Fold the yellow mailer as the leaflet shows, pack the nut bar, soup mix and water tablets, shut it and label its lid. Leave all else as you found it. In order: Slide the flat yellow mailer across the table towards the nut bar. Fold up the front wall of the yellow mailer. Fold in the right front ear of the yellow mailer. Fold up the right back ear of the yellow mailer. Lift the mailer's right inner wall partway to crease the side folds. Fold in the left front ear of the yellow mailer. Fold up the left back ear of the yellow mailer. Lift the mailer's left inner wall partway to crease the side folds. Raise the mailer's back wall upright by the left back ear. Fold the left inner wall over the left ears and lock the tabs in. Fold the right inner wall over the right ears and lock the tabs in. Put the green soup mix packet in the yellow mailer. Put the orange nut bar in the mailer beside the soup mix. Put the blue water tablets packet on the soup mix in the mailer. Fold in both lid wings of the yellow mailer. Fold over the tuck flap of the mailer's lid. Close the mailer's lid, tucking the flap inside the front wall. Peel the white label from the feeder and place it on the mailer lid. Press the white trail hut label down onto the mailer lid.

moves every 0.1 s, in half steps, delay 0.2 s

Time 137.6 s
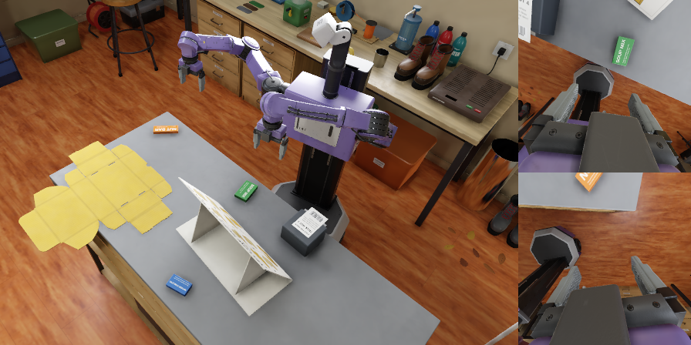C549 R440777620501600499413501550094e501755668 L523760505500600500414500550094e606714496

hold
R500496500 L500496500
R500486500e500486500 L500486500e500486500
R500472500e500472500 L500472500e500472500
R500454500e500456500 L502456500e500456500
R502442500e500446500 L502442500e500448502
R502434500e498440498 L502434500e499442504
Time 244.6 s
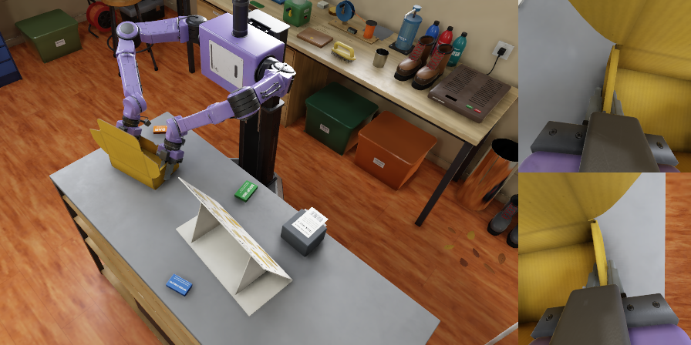C549 R374806538471585455414497551013e373729638 L421808509474586455414501552014e498711511

R497512495
R497520495
R496526497
R496534497
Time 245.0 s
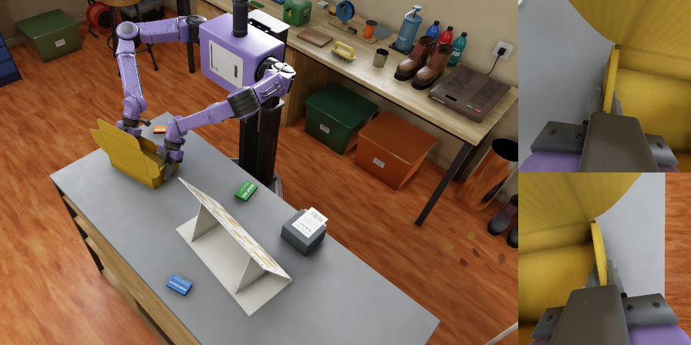C549 R374806538471585456414497551014e373729638 L421808509475586455414501551014e497711512

R496542497502502500500
R496546497e503524492
R494544497
R494540497
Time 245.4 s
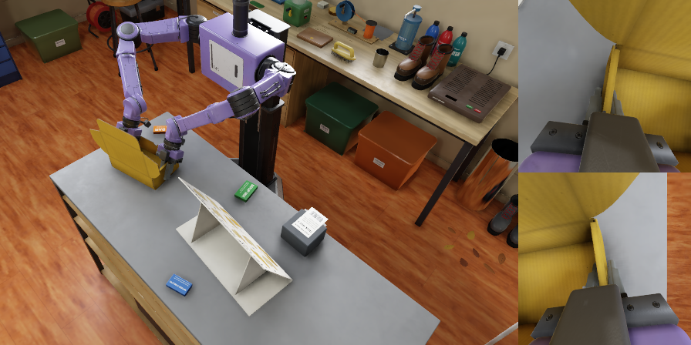C549 R374808538471585455414498551015e373730638 L421808509475586455414502551014e497711512

hold
hold
hold
hold
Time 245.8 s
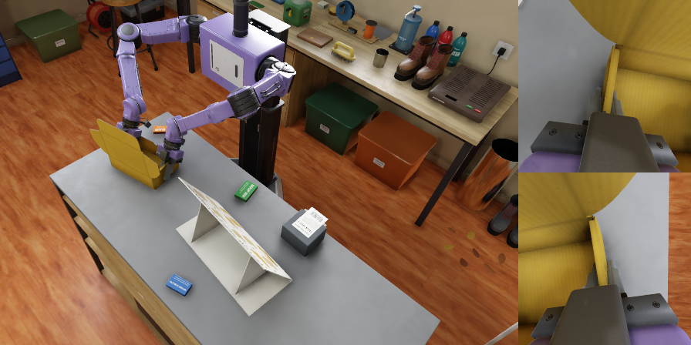C549 R374808538472585456414498552014e373730638 L421808509475586455414502551014e497711512

R495532495499500504514 L499522494496500499513
R495522495 L499514494496500499514
R494488497 L499484496
R496448497495502503500 L499448496e516468500
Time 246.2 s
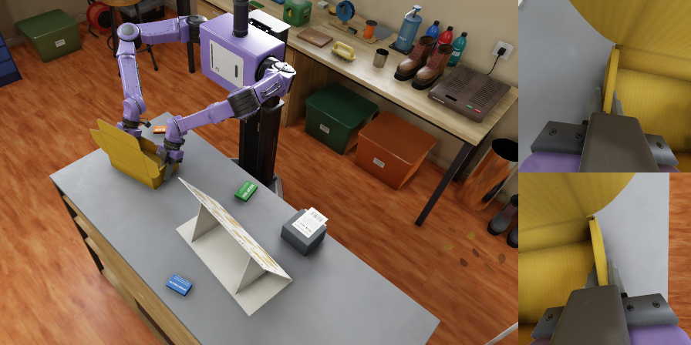C549 R374809538472586456414498552028e373730638 L421808509475586455414502551027e497711512

R496408497 L498412498
R503382505e494450529 L504390503
R512386514498504500500e496452526 L515392506e540440504
R519406523503508496508e499458524 L526406502500500500510e551448499
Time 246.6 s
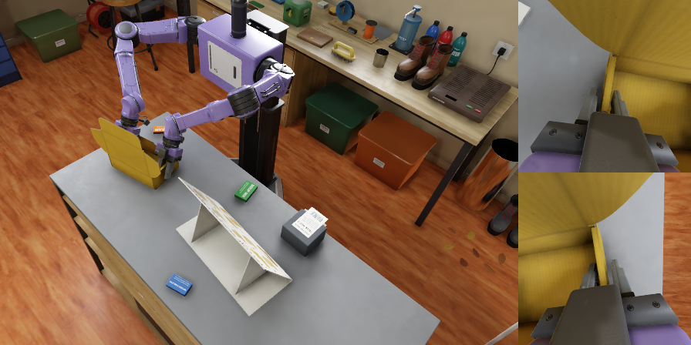C549 R373800538471585456415498552028e373724640 L421800509475585454414503551028e501704512

R528442532505520491500e502464514 L555438494507500497500e574466488
R536470544508530485506e503470508 L587466484513498492510e596478477
R547490553510540483500e504472503 L618488481518498490500
R554498560511542481506e504476503 L632500479520498489509
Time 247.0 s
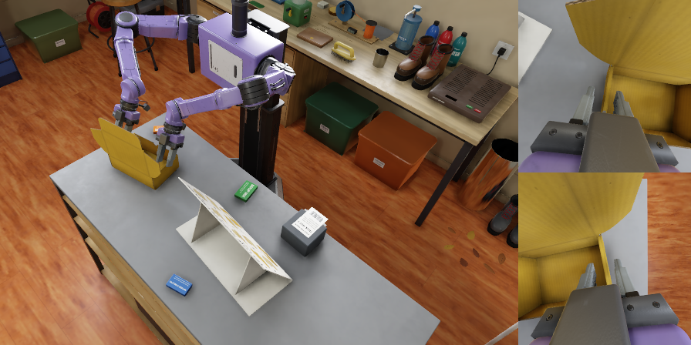C549 R375786541470586458417499555036e373719644 L424786509475585454414502552038e508698512

R557504565513544482500e504478501 L638504479522500489500
R555506567513544480506 L639506477522500489509
R555508567513544480500 L638506479522498489500
R555508565511544479506 L638506479520498489508
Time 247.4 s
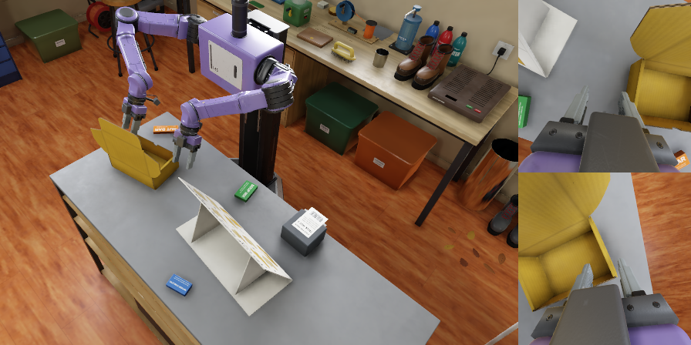C549 R384784550471591469432503573048e373715645 L445784506480591463414502551055e528697507

R557506565511544479500e503480505 L638506479520498487500e649560517
R557506565511544479506e503482505 L638506479520498487509
R556510563513546480500e501488504 L634510481522498487500
R554516560513544480500e504486501 L628518482522500489500
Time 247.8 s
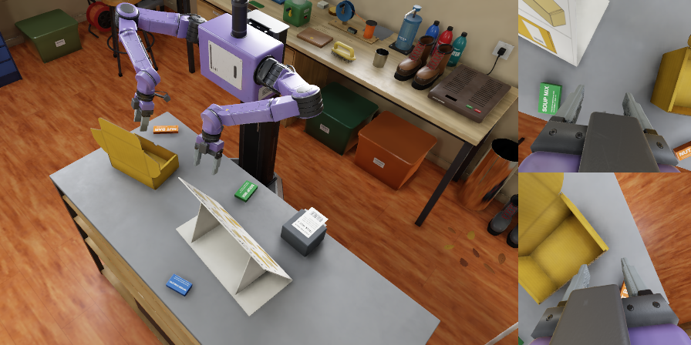C549 R393785561475595481452505588060e374711645 L467785502485595474414501551072e554704507

R556526563511540481500e501494504 L617532485518500490500
R559540565510534483500e497504508 L609546485515500492500
R559560567508528487500 L597564488511500492500
R554570562506522489503 L582570490509500493503
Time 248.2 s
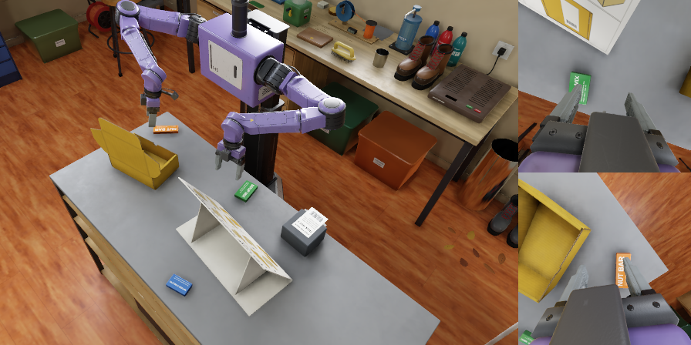C549 R402787571483598493476503597066e374709646 L488787499490598485414499551081e576722515

R536558546 L555558494
R519534523 L531534494
R507512509500502498500 L512514498
R502504502
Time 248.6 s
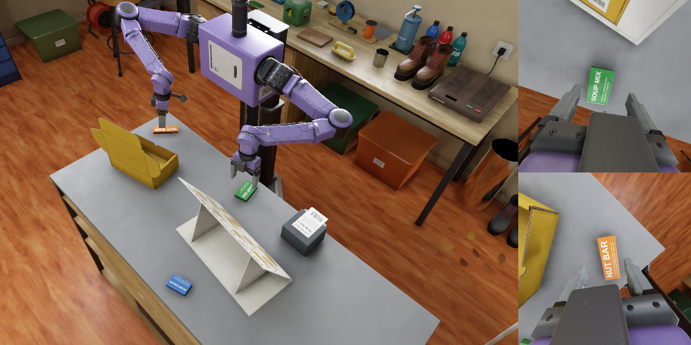C549 R411798582489599498490500600069e373712647 L503797497493599491414499551084e587743527

L500502500500500498500
hold
R500500500 L500500500
hold
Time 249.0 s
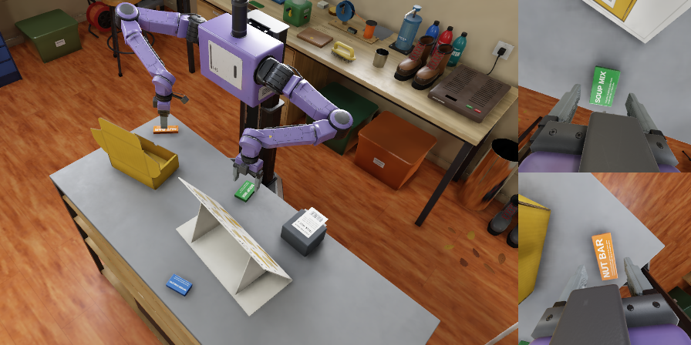C549 R412799582490599499491500600069e373712647 L504798497494599491414500551084e587743526

hold
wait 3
R500498502 L504500503
hold
R502498502
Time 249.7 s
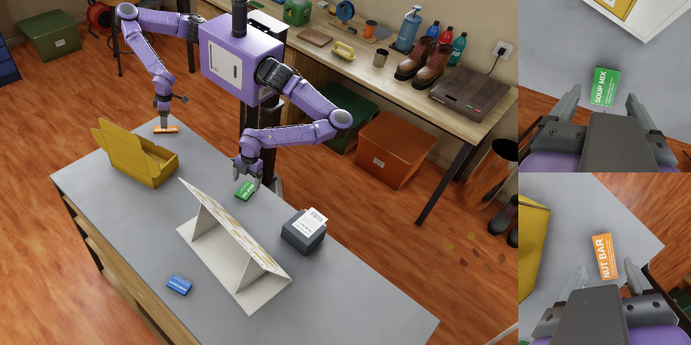C549 R412798582490599499491500600069e373712647 L504798497495599491414500551084e587743526

hold
hold
hold
R502532500500500500497 L503530505500502500497
R502560500500500500496e497534481 L505558509500504500500
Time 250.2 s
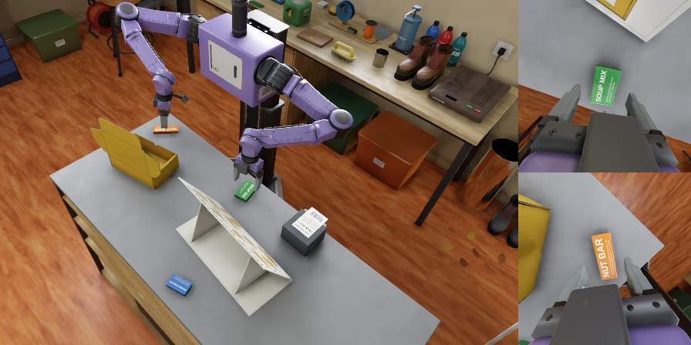C549 R412798582490599499491500600069e373712647 L504798497495599491414500551084e587743527

R502576500502500500497e495544475 L505574509500504500497
R502566498 L501566504
R500542500500500500497 L500542502500502500497
hold
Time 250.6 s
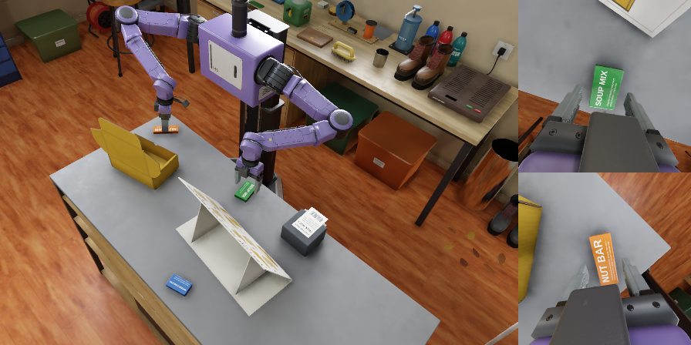C549 R412806583490599499491500600063e373716645 L505805498495599491415500552078e588744528

R500504502498500500497 L500504502500500500497
hold
R500500500500500500497 L500500500500500500497
hold
